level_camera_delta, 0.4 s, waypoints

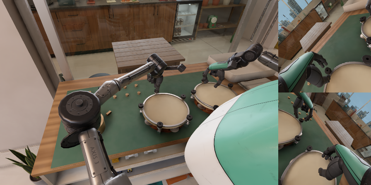R 360 447 609, 1 100 -1, -62 1 79, 36, tips 15 21 124, 24 73 126, 7 72 125, -10 40 66, -22 39 60. L 88 472 605, 0 100 -1, -8 -1 -100, 32, tips 15 -24 124, 24 -71 126, 6 -70 125, -9 -40 64, -22 -39 58. Base. Camera 569, -1 64 77, 100 1 0

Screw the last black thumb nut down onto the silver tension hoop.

R500500500t500500501i500500500m500500500r500500499l500500500 L502500502500398501499t500500500i500500500m500501500r500500502l500500501 B500500500
